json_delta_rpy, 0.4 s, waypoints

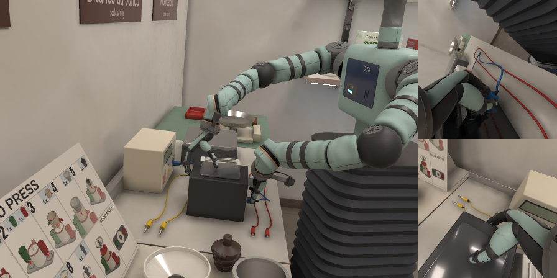R 579 70 126, -25 55 -80, 88 -22 -43, 71, tips 12 -2 104, 18 81 105, 4 83 105. L 426 112 48, 23 -2 -97, 27 96 4, 4, tips 14 -28 104, 14 -51 105, 6 -38 53. Base. Camera 760 1120 574, -17 -93 -31, -98 15 8

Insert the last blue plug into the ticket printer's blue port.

{"right": {"position": {"x": 0.7, "y": 0.8, "z": -0.9}, "rotation": {"roll": 0.1, "pitch": 0.3, "yaw": 0.0}, "grip": 0.82, "thumb": {"thumb_x": 0.1, "thumb_y": 0.4, "thumb_z": 0.6}, "index": {"index_x": -0.1, "index_y": -0.1, "index_z": 0.7}, "middle": {"middle_x": -0.9, "middle_y": -8.9, "middle_z": 0.0}}, "left": {"position": {"x": -1.0, "y": -1.1, "z": 0.1}, "rotation": {"roll": 0.0, "pitch": -0.2, "yaw": 0.1}, "grip": 0.07, "thumb": {"thumb_x": 0.1, "thumb_y": 1.1, "thumb_z": 0.0}, "index": {"index_x": -0.3, "index_y": -1.0, "index_z": 0.0}, "middle": {"middle_x": 0.0, "middle_y": 0.0, "middle_z": 0.6}}, "base": {"forward": 0.1, "left": 0.0, "turn_left": 0.0}}
